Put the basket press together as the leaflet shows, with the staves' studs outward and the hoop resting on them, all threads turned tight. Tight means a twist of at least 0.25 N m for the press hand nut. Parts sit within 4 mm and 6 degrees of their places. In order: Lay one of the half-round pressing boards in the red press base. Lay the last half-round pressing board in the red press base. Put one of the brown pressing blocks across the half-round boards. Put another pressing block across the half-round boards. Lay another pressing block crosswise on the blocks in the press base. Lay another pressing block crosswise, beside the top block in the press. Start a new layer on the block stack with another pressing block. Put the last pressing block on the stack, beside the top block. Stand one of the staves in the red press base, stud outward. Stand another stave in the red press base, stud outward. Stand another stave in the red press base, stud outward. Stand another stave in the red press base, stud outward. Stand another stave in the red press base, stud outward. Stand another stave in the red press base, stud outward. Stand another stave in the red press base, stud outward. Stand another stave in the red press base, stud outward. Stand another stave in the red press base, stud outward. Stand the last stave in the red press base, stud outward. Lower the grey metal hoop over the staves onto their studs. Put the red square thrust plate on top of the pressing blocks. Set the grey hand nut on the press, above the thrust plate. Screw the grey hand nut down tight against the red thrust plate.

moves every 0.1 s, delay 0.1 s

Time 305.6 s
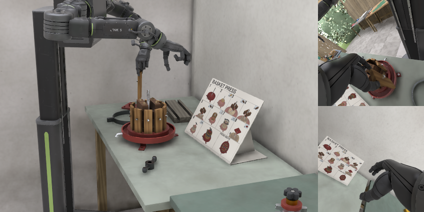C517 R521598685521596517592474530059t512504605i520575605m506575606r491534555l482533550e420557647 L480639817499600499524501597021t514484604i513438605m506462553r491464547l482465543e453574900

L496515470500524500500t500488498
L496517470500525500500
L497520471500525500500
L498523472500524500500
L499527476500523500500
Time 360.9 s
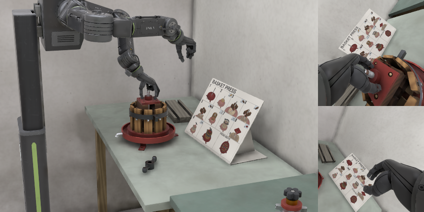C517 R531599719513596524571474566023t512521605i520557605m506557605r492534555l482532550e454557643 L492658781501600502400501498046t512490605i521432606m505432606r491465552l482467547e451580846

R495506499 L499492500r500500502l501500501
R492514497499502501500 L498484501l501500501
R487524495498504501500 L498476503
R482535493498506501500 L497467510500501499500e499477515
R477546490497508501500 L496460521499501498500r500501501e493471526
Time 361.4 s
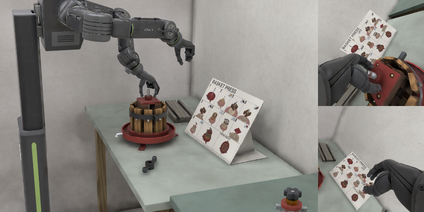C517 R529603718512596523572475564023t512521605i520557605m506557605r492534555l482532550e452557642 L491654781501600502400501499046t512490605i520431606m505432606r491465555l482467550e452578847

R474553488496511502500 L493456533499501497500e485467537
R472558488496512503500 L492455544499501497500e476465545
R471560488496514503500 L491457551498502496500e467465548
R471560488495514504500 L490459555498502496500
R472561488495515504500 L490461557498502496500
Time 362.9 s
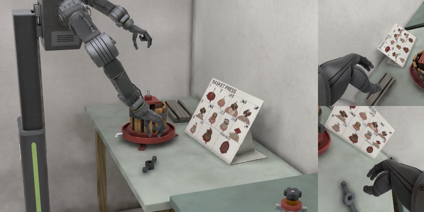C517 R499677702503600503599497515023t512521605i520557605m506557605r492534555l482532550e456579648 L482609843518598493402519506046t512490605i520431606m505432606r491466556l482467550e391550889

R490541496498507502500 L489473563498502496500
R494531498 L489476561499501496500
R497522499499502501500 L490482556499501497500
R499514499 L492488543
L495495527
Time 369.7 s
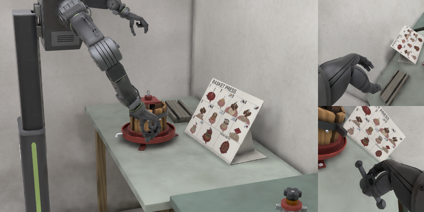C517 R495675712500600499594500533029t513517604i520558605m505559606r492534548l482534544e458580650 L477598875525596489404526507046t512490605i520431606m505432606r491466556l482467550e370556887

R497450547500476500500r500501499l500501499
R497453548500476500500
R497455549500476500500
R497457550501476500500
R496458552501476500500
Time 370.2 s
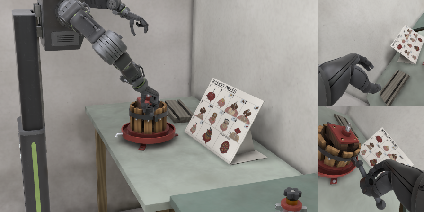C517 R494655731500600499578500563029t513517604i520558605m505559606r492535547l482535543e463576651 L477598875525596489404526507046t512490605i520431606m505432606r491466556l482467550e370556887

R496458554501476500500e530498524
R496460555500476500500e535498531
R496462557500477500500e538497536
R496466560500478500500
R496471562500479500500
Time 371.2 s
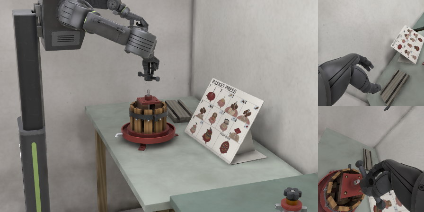C517 R491632777500600500530500595029t513517604i520558605m505559606r492536547l482535543e487577680 L477599875525596489404526507046t512490605i520431606m505432606r491466556l482467550e369556887

R499522507500495499500
R499522503500496499500
R499518500e500505505
R499511499
R499505499
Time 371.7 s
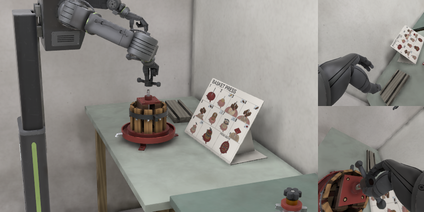C517 R491641781500600500523500597029t512517604i520558605m505559605r492536547l482535543e488581685 L477598875525596489404526507046t512490605i520431606m505432606r491466556l482467550e369556887

hold
hold
hold
R499499498501499500500
R498501498501498500500
R498502498501497499500
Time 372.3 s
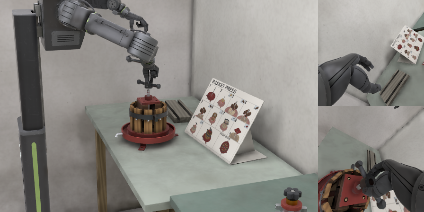C517 R491643781501600500523500597029t512517604i520558605m505559605r492536547l482535543e488581685 L477598875525596489404526507046t512490605i520431606m505432606r491466556l482467550e369556887

R498503499500497499500
R498503499500497499500
R498504499
R499505498
R499506498
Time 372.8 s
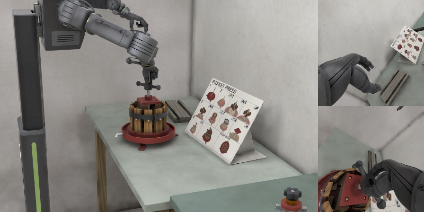C517 R491644781501600501519499598029t512517604i520558605m505559605r492536547l482535543e488582685 L477598875525596489404526507046t512490605i520431606m505432606r491466556l482467550e369556887

R499506499
R499506499t502524493i498488497
R499505499
R499505499
R499505499
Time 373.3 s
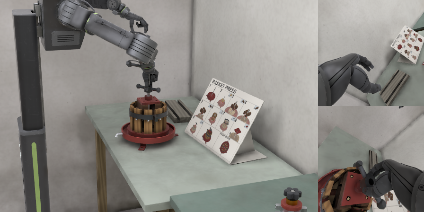C517 R491647781501600501518499598029t512517604i520558605m505559605r492536547l482535543e488583685 L477598875525596489404526507046t512490605i520431606m505432606r491466556l482467550e369556887

R499506499
R499506499
R499498499
R499498499
hold
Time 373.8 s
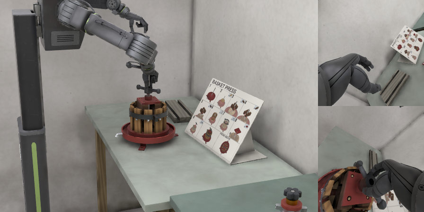C517 R491649781502600501519499598029t512517604i520558605m505559605r492536547l482535543e487584686 L477598875525596489404526507046t512490605i520431606m505432606r491466556l482467550e369556887

hold
hold
hold
R499499499500514500500
R499499499501529500500
R499499499501541500500
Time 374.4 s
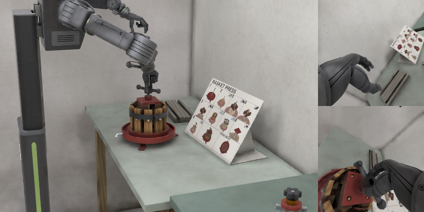C517 R491649781501600500521499598029t512517604i520558605m506559605r492536547l482535543e487585686 L477598875525596489404526507046t512490605i520431606m505432606r491466556l482467550e369556887

R499499499502543500500
R499499499501532499500t504524493
R499499498501518499500
hold
hold
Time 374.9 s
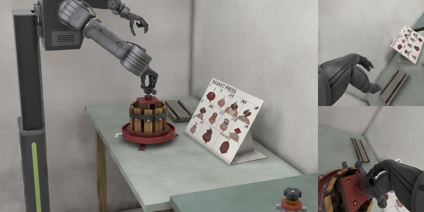C517 R491649781502600501564498577029t511517604i520558605m506559605r492536547l482535543e482595687 L477598875525596489404526507046t512490605i520431606m505432606r491466556l482467550e369556887

hold
Rt503518496i499491498m500490497
Rt501506499i499497499m500496499
Rt500499500i500501500m500501500
Rt500499500i500501500
Rt500498500i500501500m500501500
Rt500498500i500502500m500502500
Rt500495500i499506500m500505500r500499501l500500501
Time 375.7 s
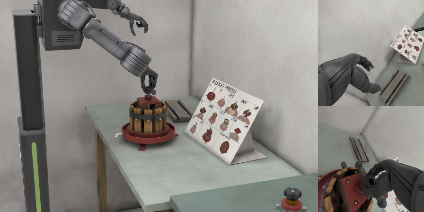C517 R491648781502600501565498576033t511515604i520561606m506562606r492536547l482535543e482596687 L477598875525596489404526507046t512490605i520431606m505432606r491466556l482467550e369556887

Rt501494500i499508500m500507499r500500503
R500500499t501496500i500506500m500505500r500499504l500499503
Rm500502500l501498505
R499499499t501500500r500498504
R499496499r500499504l500500503
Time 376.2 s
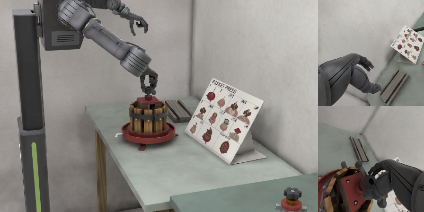C517 R491649781502600501565498576047t512510604i520569606m506569606r492535551l482534546e482596687 L477598875525596489404526507046t512490605i520431606m505432606r491466556l482467550e369556887

R499492499r500499503l500500501
R499485499l500500501
R499481499500500501500r500500501l500500501
R499482499
R500486499499500502500e506491501
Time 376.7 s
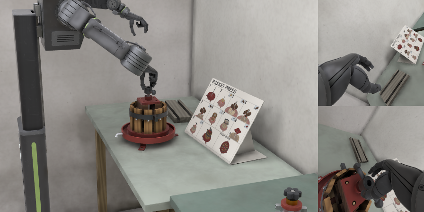C517 R490645781502600501565498576046t513510604i520569606m506569606r492534555l482533549e483594687 L477598875525596489404526507046t512490605i520431606m505432606r491466556l482467550e369556887

Re505492501
hold
R499498499
hold
hold
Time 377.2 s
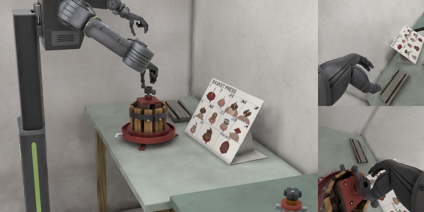C517 R491641781500600500565500576046t513510604i520569606m506569606r492534555l482533549e484592687 L477598875525596489404526507046t512490605i520431606m505432606r491466556l482467550e369556887

hold
Rt504502501i500503500
Rt524514499i501515498m500509501r500499506l501499502
Rt541534489i502535490m499529500r498507528l500498512
Rt540551474i502542481m498546490r495542544l494517533
Rt516557463i501530481m498546480r492578525l485554530
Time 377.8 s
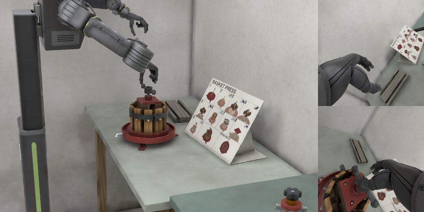C517 R490641781500600500565500576048t547531600i522595601m505589607r491535576l482531558e484592688 L477598875525596489404526507046t512490605i520431606m505432606r491466556l482467550e369556887

Rt492546468i500516486m499529481r494575499l483565509
Rt487526481i500507493r500543484l489550488
Rt496509492i499501500m500503497l497521487
Rt498496503i494481515m499487510r501495503l499506496
Rt494482511i491454525m499442517r502463514l501487509
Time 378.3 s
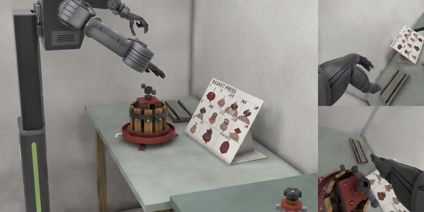C517 R490641781500600500565500576025t551585563i521618585m504627587r486617587l466600574e484592688 L477598875525596489404526507046t512490605i520431606m505432606r491466556l482467550e369556887

Rt484470511i494434518m501416490r504428498l509450510
Rt474463501i498445506m502432465r505430467l515435484
Rt477471494m503469464r504459459l512452468
Rt484481495i500490498r502489474l508483469
Rt492491497i500496499m500498494
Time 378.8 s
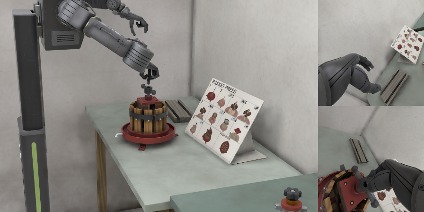C517 R490641781500600500565500576000t524543571i514544606m505537568r491534563l480533559e484592688 L477598875525596489404526507046t512490605i520431606m505432606r491466556l482467550e369556887

Rm500500496r500500495l501500494
R496502495t499498498
R489505488t499499499
R482510485501500500500t499500499i500499500m500500499r500500499
R477515487
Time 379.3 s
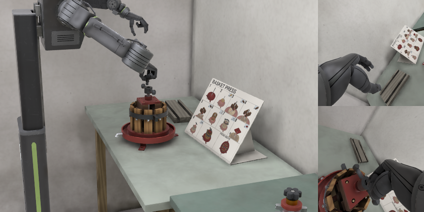C517 R490642780500600500565500576000t518537568i514541605m505537563r491534556l481532550e484592686 L477599875525596489404526507046t512490605i520431606m505432606r491466556l482467550e369556887

R478517498
R482517511
R491513523
R502507529
R514503529
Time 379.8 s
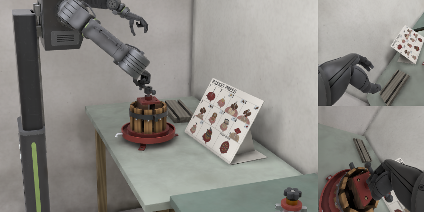C517 R482649782500600501565500576000t518537568i514540605m505537562r491534556l481532550e480598688 L477598875525596489404526507046t512490605i520431606m505432606r491466556l482467550e370556887

R524500525e511497525
R531500516
R537499505
R537500493
R534500480
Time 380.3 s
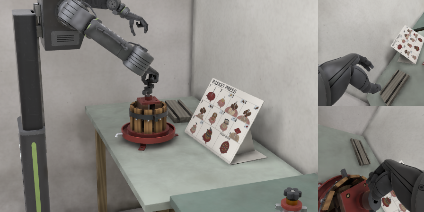C517 R493649790500600500565500576000t518537568i515539604m505536562r491534556l481532550e484597696 L477598875525596489404526507046t512490605i520431606m505432606r491466556l482467550e369556887

R525500471
R514500463i500502501
R501500461
R489500462e490490466
R478500468
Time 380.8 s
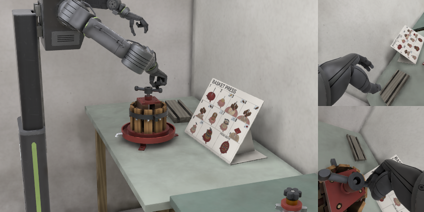C517 R501650778500600501565499576000t518537568i515542605m505536562r491534556l481532550e483593686 L477598875525596489404526508046t512490605i520431606m505432606r491466556l482467550e369556887

R468500476
R463500488i500498499
R461500501
R464500514
R470500525
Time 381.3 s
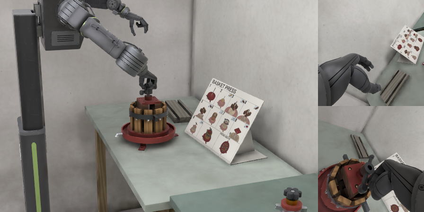C517 R488650772500600501565499576000t518537568i515539604m505536562r491534556l481532550e479593678 L477598875525596489404526508046t512490605i520431606m505432606r491466556l482467550e369556887

R481500533
R492500537e510512539
R506500536i499501500
R517500532
R527500524
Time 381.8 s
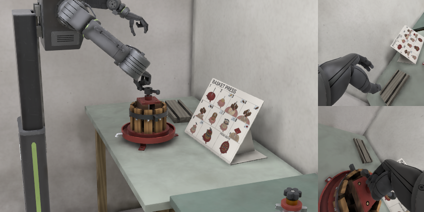C517 R483650785500600500565500576000t518537567i515537604m505536562r491534556l481532550e481599691 L477598875525596489404526507046t512490605i520431606m505432606r491466556l482467550e370556887

R534500514i499502501
R537499501i499503501
R537499488
R531500476i499504501
R522500467
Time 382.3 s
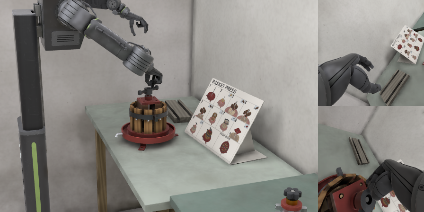C517 R497650788500600500565500576000t518537567i515538604m505536562r491534556l481532550e484597695 L477598875525596489404526507046t512490605i520431606m505432606r491466556l482467550e369556887

R510500462i499504501
R497500460i499504501e492488465
R484500464i499504501
R474501470i499505501
R466501481i499504501
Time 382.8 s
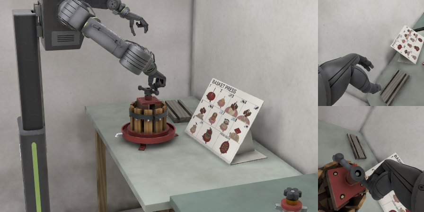C517 R499650774500600501565499576000t518537567i514541605m505536562r491534556l481532550e481593682 L477598875525596489404526508046t512490605i520431606m505432606r491466556l482467550e369556887

R461501492
R462500505
R466500518i499501500
R474500528
R484500535i500501500e508515537
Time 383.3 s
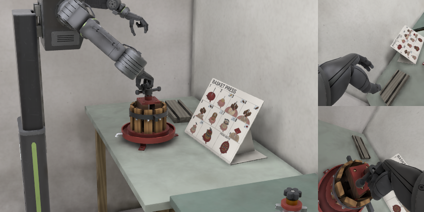C517 R485651774500600501565499576000t518537567i514542605m505536562r491534556l481532550e478596680 L477598875525596489404526508046t512490605i520431606m505432606r491466556l482467550e369556887

R497500537
R510500536
R515499528i499503501
R511499516
R506499506
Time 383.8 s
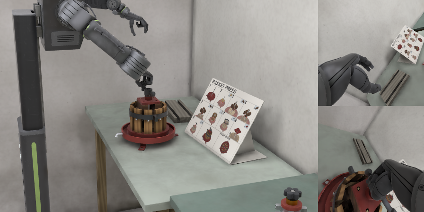C517 R484651787500600500565500576000t518537567i515540604m505536562r491534556l481532550e481601694 L477598875525596489404526507046t512490605i520431606m505432606r491466556l482467550e369556887

hold
Ri500501500
hold
hold
Ri500500499
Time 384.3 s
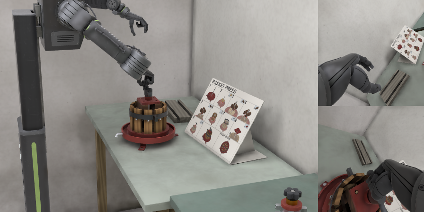C517 R486651789500600501565500576000t518537567i515540604m505536562r491534556l481532550e481601696 L477598875525596489404526507046t512490605i520431606m505432606r491466556l482467550e369556887

Ri500501500
hold
Ri499503501
Ri499501501
Ri499502501
R500500498i499500500
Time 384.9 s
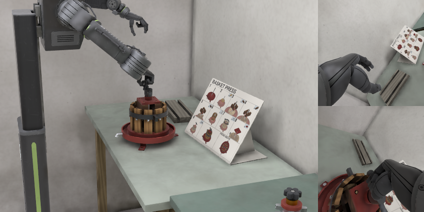C517 R486651789500600501565500576000t518537567i514541604m505536562r491534556l481532550e481601696 L477598875525596489404526507046t512490605i520431606m505432606r491466556l482467550e369556887

hold
R502500499i500499500
R512500502
R525500503499500500500
R534500498i499502501
R536500489i499503501
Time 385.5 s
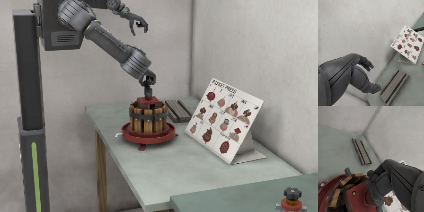C517 R489651790500600500565500576000t518537567i515538604m505536562r491534556l481532550e482600696 L477598875525596489404526507046t512490605i520431606m505432606r491466556l482467550e369556887

R531500478i499503501
R523500469e500486474
R510499464e497486469
R499499462
R487500464
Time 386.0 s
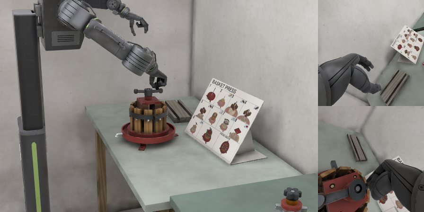C517 R501652782500600500565500576000t518537567i514542605m505536562r491534556l481532550e483595689 L477598875525596489404526507046t512490605i520431606m505432606r491466556l482467550e369556887

R477500469
R469500479i500498499
R463500489i500497499
R462500502i500498499
R464500513i500498499
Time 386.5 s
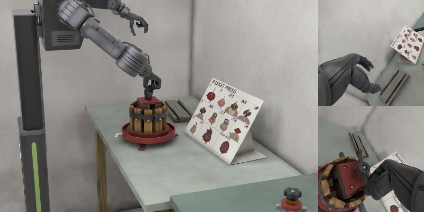C517 R494652771500600500565500576000t518537567i514543605m505536562r491534556l481532550e478594678 L477598875525596489404526508046t512490605i520431606m505432606r491466556l482467550e369556887

R471500524i500497499
R480500531i500496499
R492501536i500497499e508512536
R504500536i500497499e510507537
R516500532i500499500e511501532
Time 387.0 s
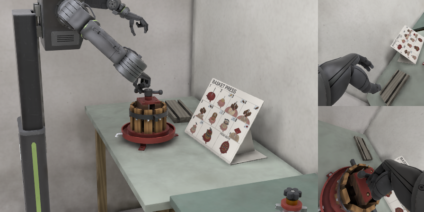C517 R482652780500600500565500576000t518537567i515538604m505536562r491534556l481532550e478601687 L477598875525596489404526507046t512490605i520431606m505432606r491466556l482467550e370556887

R525500526e511498525
R532500515i499502501
R536500504
R536499491
R533499480i499503501
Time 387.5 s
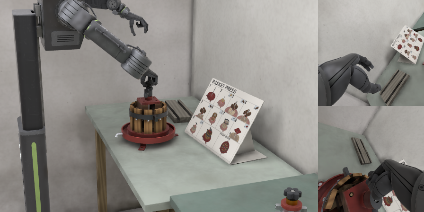C517 R492652790500600499565501576000t518537567i515537604m505536562r491534556l481532550e482600697 L477599875525596489404526507046t512490605i520431606m505432606r491466556l482467550e369556887

R524500470i499504501
R514500464i499504501
R501500462i499502501
R490500463
R479500468i500498499e489493471
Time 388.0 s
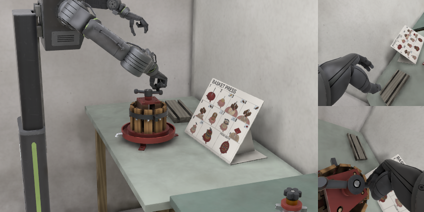C517 R501652780500600500565500576000t518537567i514542605m505536562r491534556l481532550e482596687 L477598875525596489404526508046t512490605i520431606m505432606r491466556l482467550e369556887

R470500475
R464500487
R462500499
R464500512
R469500522i500497499
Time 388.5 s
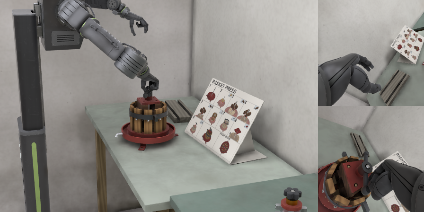C517 R492653771500600500565500576000t518537567i514543605m505536562r491534556l481532550e477596678 L477598875525596489404526508046t512490605i520431606m505432606r491466556l482467550e369556887

R478500530
R488500533i499503501
R494500525i500499499
R498500514i500501500
hold
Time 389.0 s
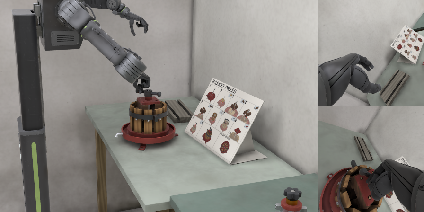C517 R482653782500600500565500576000t518537567i514541604m505536562r491534556l481532550e477602689 L477598875525596489404526507046t512490605i520431606m505432606r491466556l482467550e370556887

Ri500497499
Ri499500500
Ri500497499
R500500500i500501501e503497501
R501500502501500500500i500502501
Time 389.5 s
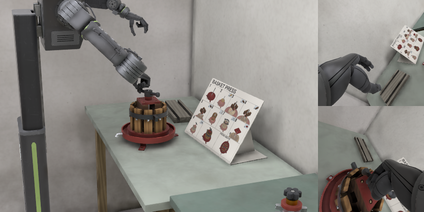C517 R482653783500600500565500576000t518537567i515537603m505536562r491534556l481532550e477603690 L477598875525596489404526507046t512490605i520431606m505432606r491466556l482467550e369556887

R501499504
R502499505i499502501
R502499506i499503502
R503500506
R504500506
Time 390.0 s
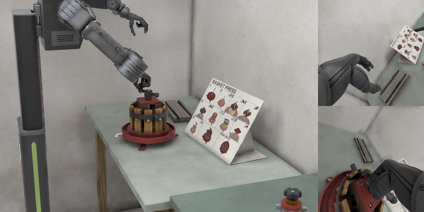C517 R482653785500600500565500576000t518537567i515538604m505536562r491534556l481532550e478602692 L477598875525596489404526507046t512490605i520431606m505432606r491466556l482467550e369556887

R504500506i500502501
R505500506
R505500505i499503501
R505499505i499505502
R506499505
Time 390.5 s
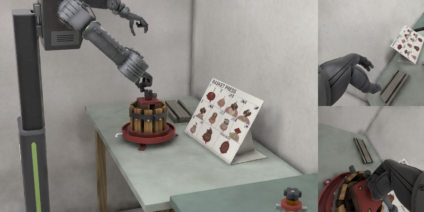C517 R484653787500600500565500576000t518537567i515535603m505536562r491534556l481532550e479603694 L477598875525596489404526508046t512490605i520431606m505432606r491466556l482467550e370556887

R507499505
R508500504i498507503
R508500504
R509499504i498510504
R510499504i498512504
